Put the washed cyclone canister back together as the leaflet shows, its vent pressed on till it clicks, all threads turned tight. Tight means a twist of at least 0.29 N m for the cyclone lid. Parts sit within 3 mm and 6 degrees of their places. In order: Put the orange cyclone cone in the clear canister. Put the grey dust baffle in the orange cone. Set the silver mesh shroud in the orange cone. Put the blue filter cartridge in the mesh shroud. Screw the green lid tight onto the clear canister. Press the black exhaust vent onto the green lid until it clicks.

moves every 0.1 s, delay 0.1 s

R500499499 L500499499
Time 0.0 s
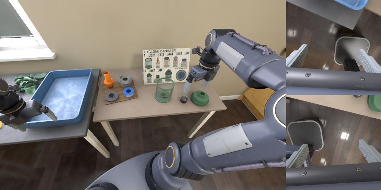C550 R564600347500600500592500540110e563533269 L386617307500600500592500540110e413536237

B502499496
B509495485
B518489471
B526483458
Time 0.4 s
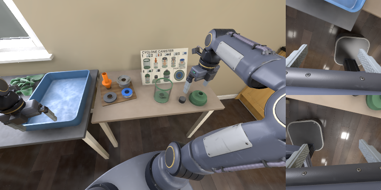C550 R564600348500600500592500540110e563533271 L386617307500600500591500540110e413536238

B532479446
R502501501 B537475437
B541472430
B544470425
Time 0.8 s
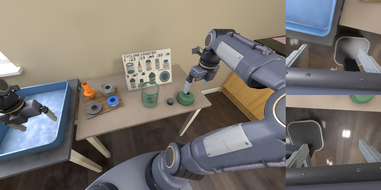C550 R565600347500600500592500540110e563533270 L386617307500600500592500540110e413536238

B544471425
B541473430
B538474435
B533478444
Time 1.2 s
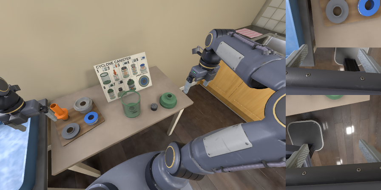C550 R565600347500600500592500540110e563533269 L386617307500600500592500540110e413536237

B526483456
B518489469
B509495485
hold
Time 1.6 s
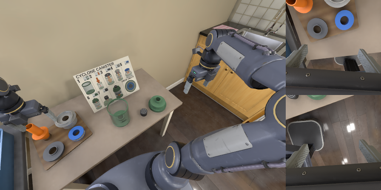C550 R565601347500600500592500540110e562533268 L386617306500600499592500540110e413536236

hold
hold
hold
hold
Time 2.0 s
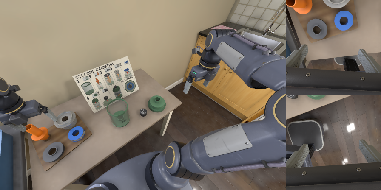C550 R564601347500600500592500540110e563533270 L386617307500600500592500540110e413536237

hold
hold
L492501501500500500495
L481504503500500500483
L468508506
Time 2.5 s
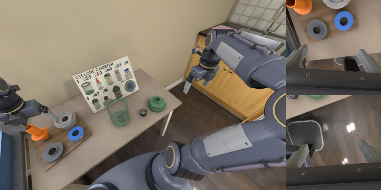C550 R564600347500600500592500540110e562533270 L383618308500600500592500540110e412537239

L458510508500500500475
L453511509
L453511509501500500488
L452511509
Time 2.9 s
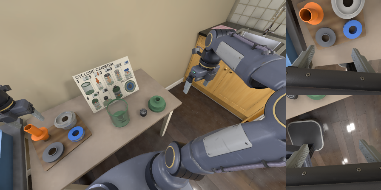C550 R564600347500600500592500540110e563533269 L363623312501600500592499540069e404542250

L455512509501500501493
L462518508
L472524505
L485522503
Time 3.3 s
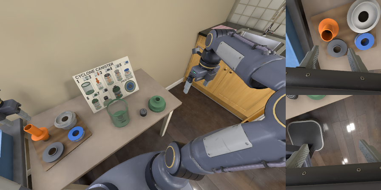C550 R565600347500600500592500540110e563533269 L348629315500600500592500540062e396551259

L495516501
L500509499
hold
hold
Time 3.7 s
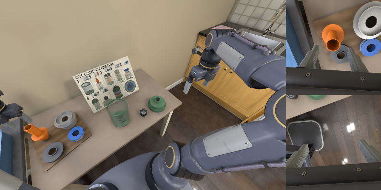C550 R565600347500600500592500540110e563533269 L345636316500600500592500540062e395553260

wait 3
L501498499
hold
hold
L501499499
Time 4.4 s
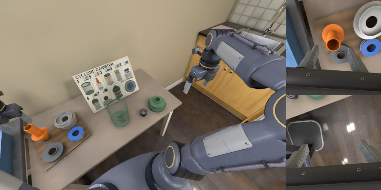C550 R565600347500600500592500540110e563533269 L345635316500600500592500540062e395552260

hold
L501501499
L501508499
L501515498
L500521498499500500500
L500524499
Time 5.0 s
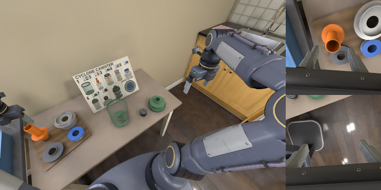C550 R565600347500600500592500540110e563533269 L345640315500600500592500540062e394554261

L501526499
L501524499
L501520499
L500514499
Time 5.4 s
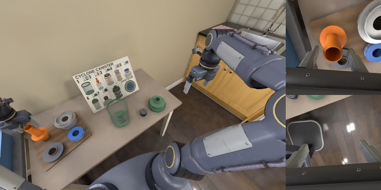C550 R565600347500600500592500540110e563533269 L345652315500600499592500540062e392557263

L500508499
hold
hold
L501498500501500500471
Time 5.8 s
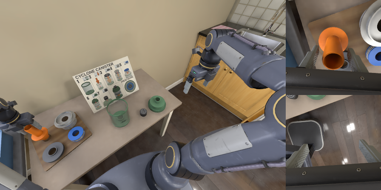C550 R565600347500600500592500540110e563533269 L345654315500600499592500540062e391558264

hold
L500499499500500500500
hold
hold
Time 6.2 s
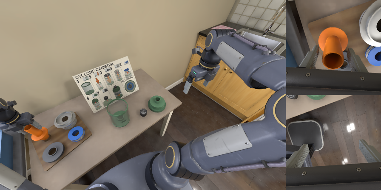C550 R565600347500600500592500540110e563533269 L345654315500600500592500540047e391558264

hold
hold
hold
L501499499500500500492
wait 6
L500489500
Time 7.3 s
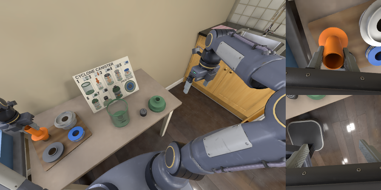C550 R565600347500600500592500540110e563533269 L345653315500600500592500540039e391558264

L502477500
L509464502
L518457504
L530460509
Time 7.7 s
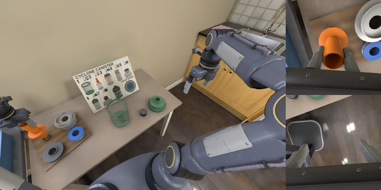C550 R565600347500600500592500540110e563533269 L349640316500600500592500540039e395552261

L540465512
L543470513
L543471513
L545470513
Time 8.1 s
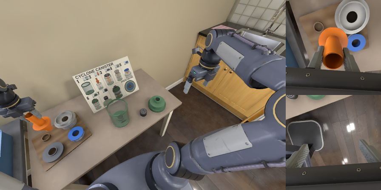C550 R565600347500600500592500540110e563533269 L369625323500600500592500540039e404545258

L544471513
L544471513
L544472513
L544473513
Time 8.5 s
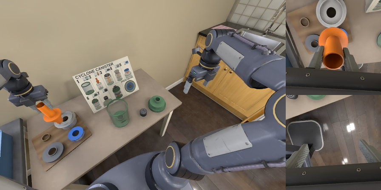C550 R565600347500600500592500540110e563533269 L385614328500600500592500540039e411541256

L545474513
L547476514
L548478514
L548481514
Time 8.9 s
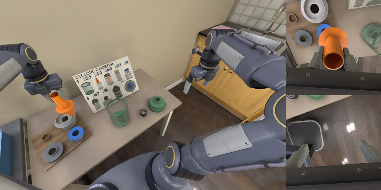C550 R565600347500600500592500540110e563533269 L405604335500600500592500540039e417539258

L549484515
L551487515
L550490515
L550494515
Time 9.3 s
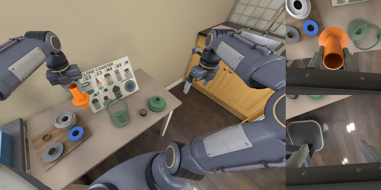C550 R564600347500600500592500540110e562533269 L426599342500600500592500540039e424539264

L551499515
L550505515
L550509515
L546514514
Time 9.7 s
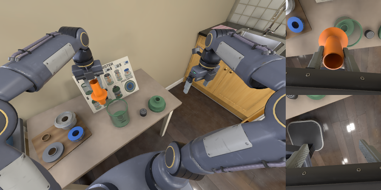C550 R564601347500600500592500540110e562533269 L448600349500600499592500540039e432541272

L538517511
L524519506
L509517501
L501510499
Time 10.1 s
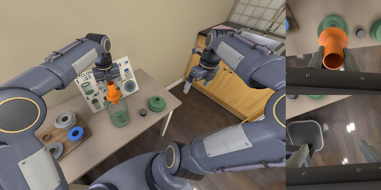C550 R564601347500600500592500540110e562533269 L459609352500600500592500540039e437544277

hold
hold
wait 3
L498499498
hold
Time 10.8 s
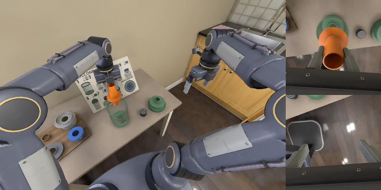C550 R564601347500600500592500540110e562533269 L459609352500600500592500540039e437544277

hold
hold
L499509497
L500521496
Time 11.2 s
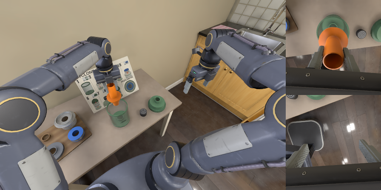C550 R564601347500600500592500540110e562533269 L459611352500600500592500540039e437544277

L500532496
L500539497
L499544497
L499545498
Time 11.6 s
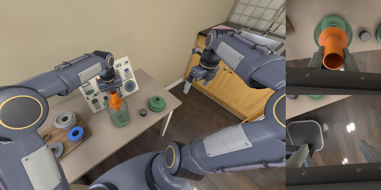C550 R564601347500600500592500540110e562533269 L459627351500600500592500540039e437545280

L499544498
L499542499
L499533499
L499524499
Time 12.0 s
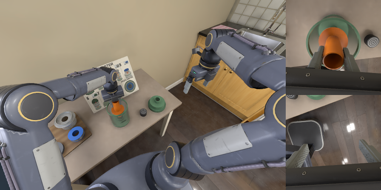C550 R564601347500600500592500540110e562533269 L459645351500600499592500540039e437550285

L500516498
L500512498
L500511499
L499510499
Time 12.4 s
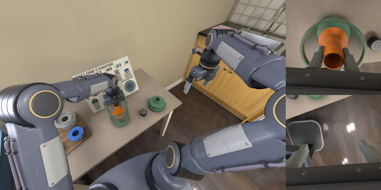C550 R564601347500600500592500540110e562533269 L459652351500600500592500540039e438552288

hold
L500501499
hold
hold
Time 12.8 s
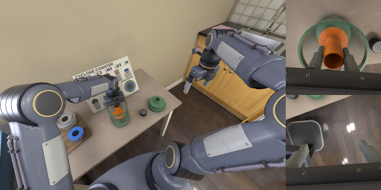C550 R564601347500600500592500540110e562533269 L459653351500600500592500540039e438552289

L500500499500500500519
hold
hold
hold
hold
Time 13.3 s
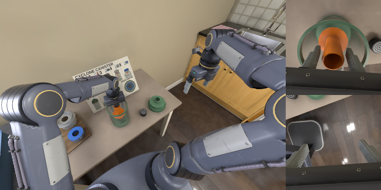C550 R564601347500600500592500540110e562533269 L459653351500600500592500540058e438552289

hold
L499497498
L499489498
L499478499
L498464498
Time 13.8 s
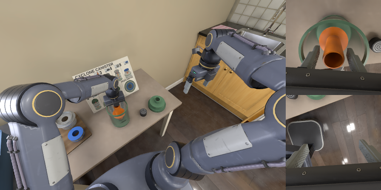C550 R564601347500600500592500540110e562533269 L459650351500600500592500540058e437551287

L493456495
L479467486
L464487477500500500503
L455500472
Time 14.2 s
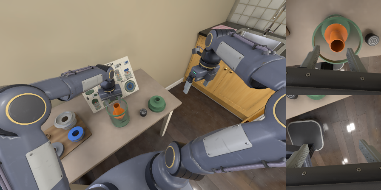C550 R564601347500600500592500540110e562533269 L453636347500600500592500540058e432544277

L454505471
L455507471
L456508472
L455509472
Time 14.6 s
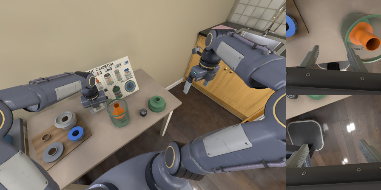C550 R564601347500600500592500540110e562533269 L434638336500600500592500540061e423541267

L455510472
L456511472
L455513472500500500503
L456514472
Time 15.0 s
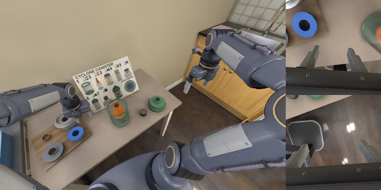C550 R564600347500600500592500540110e562533269 L415643324500600500592500540061e415540259

L457514473500500500504
L457516473
L458517473499500501505
L457519473
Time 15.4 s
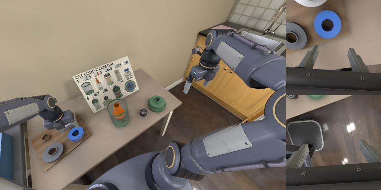C550 R565600347500600500592500540110e563533270 L394651311500600500592500540066e409541254

L459521474
L459523474
L461524475
L464526477
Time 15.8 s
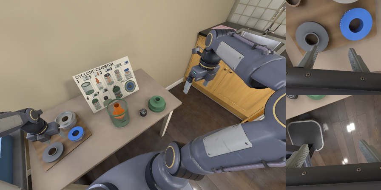C550 R565600347500600500592500540110e563533270 L378659301500600499592500540066e402545254

L470527481
L483523489
L493518495
L499509499
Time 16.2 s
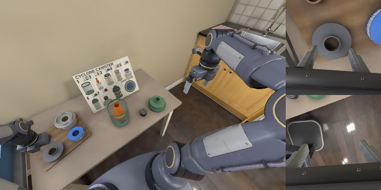C550 R565600347500600500592500540110e563533270 L368670295500600499592500540066e396550256

hold
hold
hold
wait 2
L501499500
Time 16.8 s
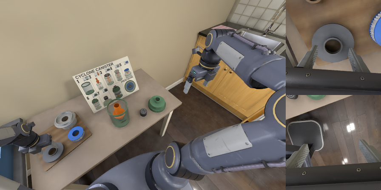C550 R565600347500600500592500540110e563533269 L368672295500600499592501540066e395551257

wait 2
L501500499
hold
L500504499501500500500
L500511497
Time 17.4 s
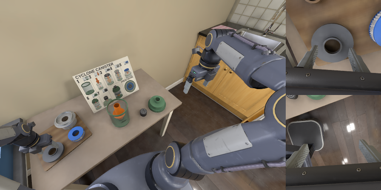C550 R565600347500600500592500540110e563533269 L368672295500600499592501540066e395551257

L500517496
L500518497
L500513499501500500500
hold
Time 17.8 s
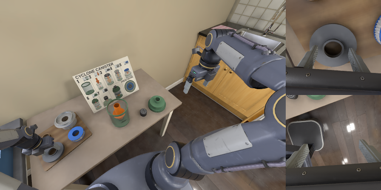C550 R565600347500600500592500540110e563533269 L368680294500600500592500540066e392555260

L501500499
hold
L500499499500500500475
hold
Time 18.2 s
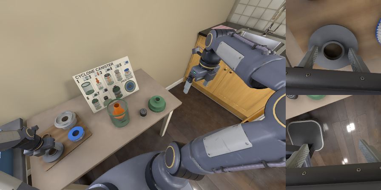C550 R565600347500600500592500540110e563533269 L368680294500600501592500540066e392555260

hold
hold
hold
hold
hold
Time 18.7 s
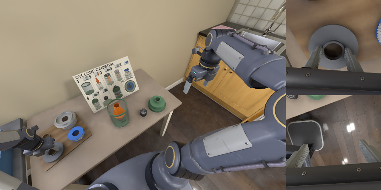C550 R565600347500600500592500540110e563533269 L368680294500600501592500540048e392555260

hold
L501500499500500500492
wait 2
L501488500
L503477501
L514467508
L526463515
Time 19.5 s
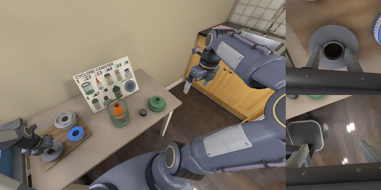C550 R565600347500600500592500540110e563533270 L371671296500600501592500540048e396550256

L534466521
L540470524
L542474524
L542474525
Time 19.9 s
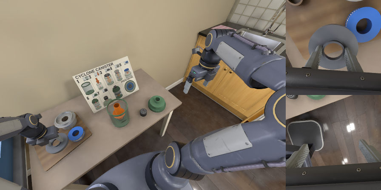C550 R565600347500600500592500540110e563533269 L384660304500600501592500540048e406543255

L543474526
L542475525
L543475526
L542477525
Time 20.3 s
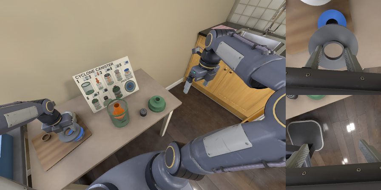C550 R564600347500600500592500540110e563533269 L402649316500600501592500540048e413540256

L543478526
L544479526
L545480526
L544482526
